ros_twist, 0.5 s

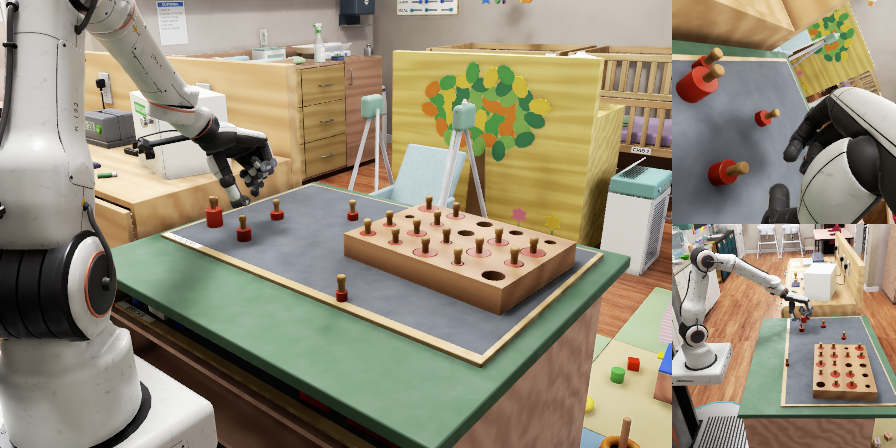R 615 296 101, 22 -29 -93, 91 41 8, 16, tips 24 40 155, 25 94 156, 9 61 105, -14 57 94, -30 56 84. Base. Camera -171 -627 494, 70 62 -35, 65 -76 -3

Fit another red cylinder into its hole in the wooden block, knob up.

twist: {linear: {x: -0.013, y: 0.036, z: -0.042}, angular: {x: 0.00, y: 0.00, z: 0.06}}
gripper: {position: 0.016}
thumb: {thumb_x: 0.000, thumb_y: 0.000, thumb_z: 0.000}
index: {index_x: 0.000, index_y: 0.000, index_z: 0.000}
middle: {middle_x: 0.000, middle_y: 0.000, middle_z: 0.000}
ring: {ring_x: 0.000, ring_y: 0.000, ring_z: 0.000}
little: {little_x: 0.000, little_y: 0.000, little_z: 0.000}
cmd_vel: {linear: {x: 0.000, y: 0.000}, angular: {z: 0.000}}
